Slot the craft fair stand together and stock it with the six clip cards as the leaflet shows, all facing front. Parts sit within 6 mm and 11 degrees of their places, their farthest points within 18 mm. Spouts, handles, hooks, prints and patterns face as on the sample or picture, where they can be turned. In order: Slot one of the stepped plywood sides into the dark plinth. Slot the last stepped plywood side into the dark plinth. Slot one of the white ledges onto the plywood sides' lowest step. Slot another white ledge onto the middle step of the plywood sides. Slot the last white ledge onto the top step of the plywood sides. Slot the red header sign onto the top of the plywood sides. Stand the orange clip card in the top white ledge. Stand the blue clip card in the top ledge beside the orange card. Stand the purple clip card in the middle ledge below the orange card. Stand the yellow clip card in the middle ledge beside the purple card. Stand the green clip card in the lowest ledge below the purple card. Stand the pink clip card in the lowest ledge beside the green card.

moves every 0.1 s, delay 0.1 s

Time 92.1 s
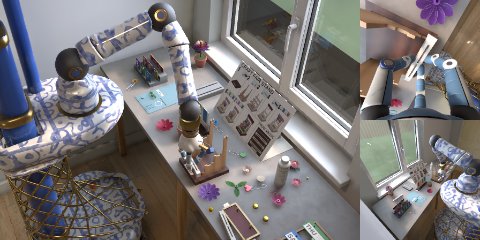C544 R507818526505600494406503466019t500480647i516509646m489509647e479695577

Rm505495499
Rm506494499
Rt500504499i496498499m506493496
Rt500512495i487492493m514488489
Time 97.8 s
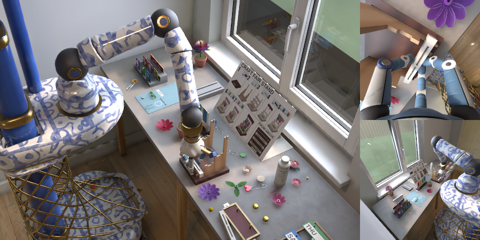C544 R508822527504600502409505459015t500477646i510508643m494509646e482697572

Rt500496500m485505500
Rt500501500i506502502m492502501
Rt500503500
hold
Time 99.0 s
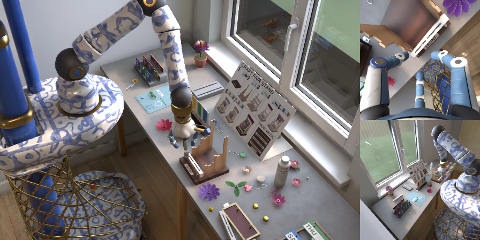C544 R500805537508600501423507437053t500465647i530517647m470517647e472681577

R474469535498475499500e458464516
R476472537498475498500
R478475538498475498500
R480478540498475498500
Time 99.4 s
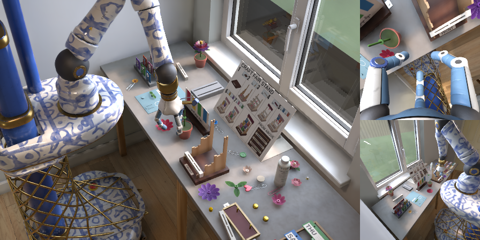C544 R489793553511599501451507413053t500465647i530518647m470517647e454664583

R482481541498475498500
R484484542498475498500
R486487544499475498500
R489490545499475498500
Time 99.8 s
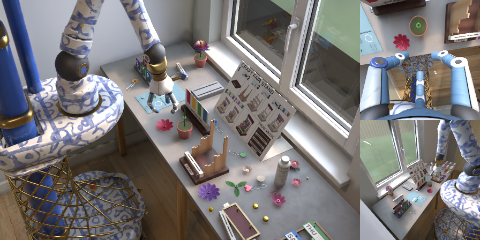C544 R482785571515599502487504401053t500465647i530518647m470517647e435654585

R491493546499475498500
R493496548499475498500
R495498549499475498500
R496500550499475498500
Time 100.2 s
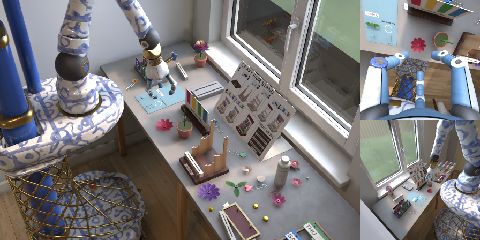C544 R478782591516598506524502403053t500465647i530518647m470517647e425652587

R498502549500475498500
R501505549500475498500
R503507549500475498500e501512520
R504509549499475498500e504515522
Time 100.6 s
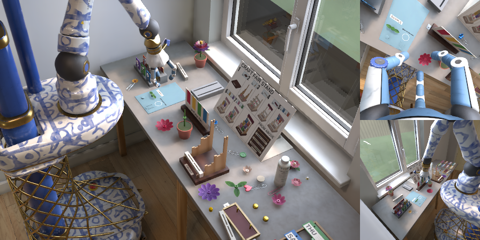C544 R477784613517598510558499419053t500465647i530518647m470517647e423654594

R506511549499475498500e508517521
R509514549500475498500e512520521
R512516548500475499500
R514518547499475499500
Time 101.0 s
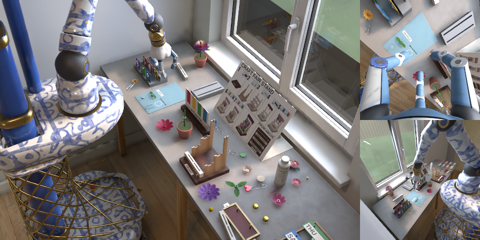C544 R480789635515598514584495446053t500465647i530518647m470517647e425662605

R515520546499476499500
R517522545499476499500
R518523544499477499500
R519523544499477499500
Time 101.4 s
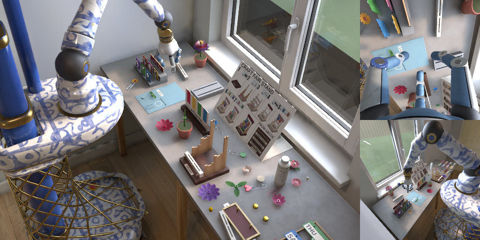C544 R486798655511598515598493480053t500465647i530518647m470517647e431675615

R519523544499477498500
R519524544499477498500
R519524543499477499500
R518526540499479499500
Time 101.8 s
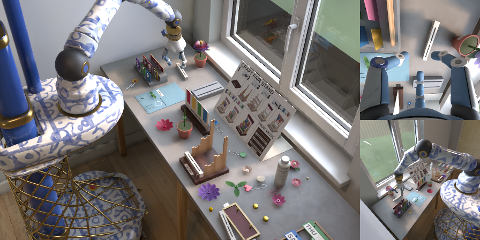C544 R493808674507599515598491515053t500465647i530518647m470517647e439693623

R516527534500483499500
R510524520501490500500
R505520506501496500500
R502512500
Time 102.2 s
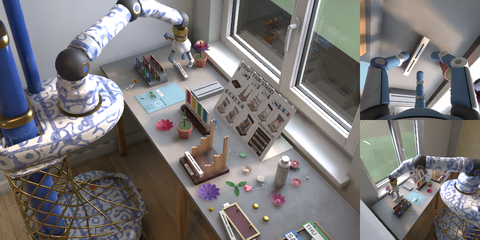C544 R498818686504599514593491535053t500465647i530518647m470517647e446715626

hold
hold
hold
hold
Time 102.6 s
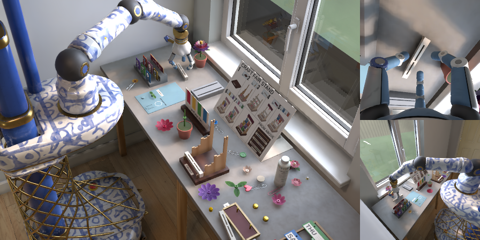C544 R498820686505599515593490536053t500465647i530518647m470517647e447717626

R501506498501500500500t500506500i495497500m505497500
R501511497501500501500
R501513497t500506500i495497500
R500512499501500500500t500506500i495497500m505497500
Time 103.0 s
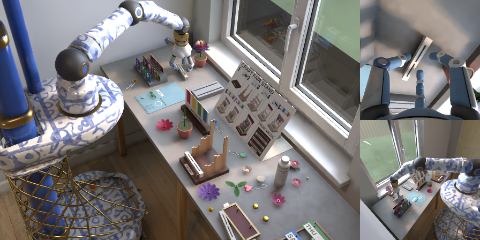C544 R498824685504599516593491535044t500471647i526515647m474515647e448719626

R500507500t500506500i495497500m505497500
Rt500506500i495497500m505497500
R500500500t500506500i495497500m505497500
Rt500506500i495497500m505497500
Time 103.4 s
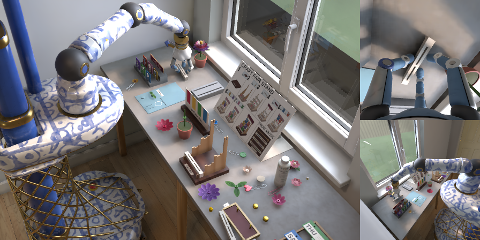C544 R498826685504599516593490535031t500478647i521512647m479512647e448721625

Rt500506500i495497500m505497500
Rt500501500i495497500m505497500
Rt500500499i495496499m500499499
Ri494496499
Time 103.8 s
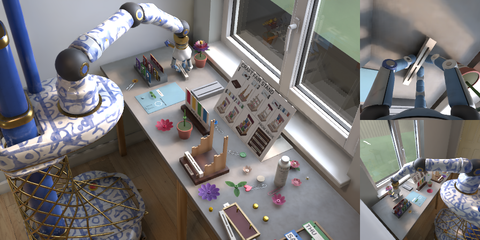C544 R498826685504599516593490535021t500481647i515509647m485510647e448721625

Rt500506498i495496498m505496498
Rt500515494i487492492m516490492
Rt500523489i480487485m525485485
Rt500524487i478484482m523485483
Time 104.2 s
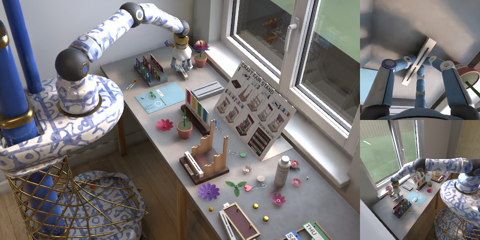C544 R498826685504599516593490535011t500482647i507508644m492508644e448721625

Rt500524486i483484486m516485487
Ri482485485
Rt500523487m515485487
hold
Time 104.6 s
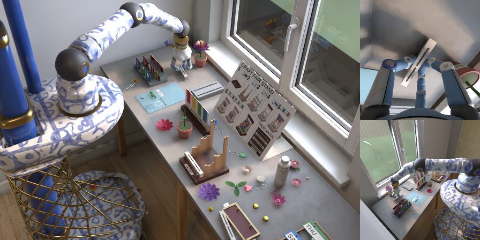C544 R498826685504599516593490535009t500483646i505509643m494508643e448721625

R500498500m514484487
R500489499500501500500
R499479496500503500500
R494472483502509501500m514483488
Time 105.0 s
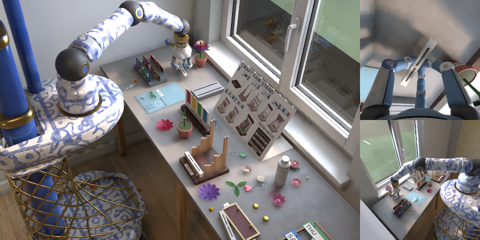C544 R498823685504599517593490534009t500483647i505509643m494508643e448719625

R489468469504517501500
R486466460504522501500e484438488
R484467456504524501500e483442484
R484467456504524502500e485446479
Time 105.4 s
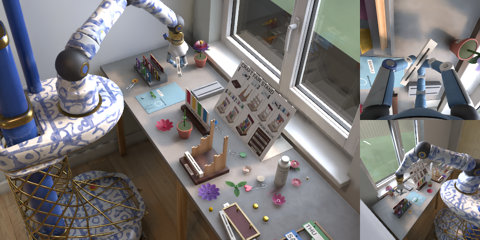C544 R494810672508597521599490509008t500483647i505508643m494507643e444696622

R484467456504524502500t501524487m513482488
R485467456504524502500
R485468456504525501500
R486469455504525501500
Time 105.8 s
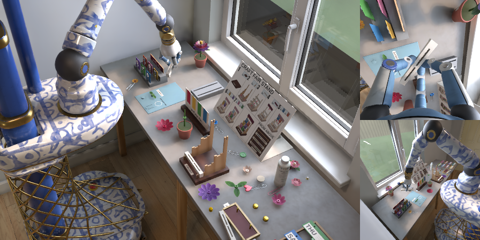C544 R487796653514596524596492473008t500483647i504508643m493507644e438674611

R487470454504525502500
R489473453504526502500
R492476452504527502500
R495479451503527503500
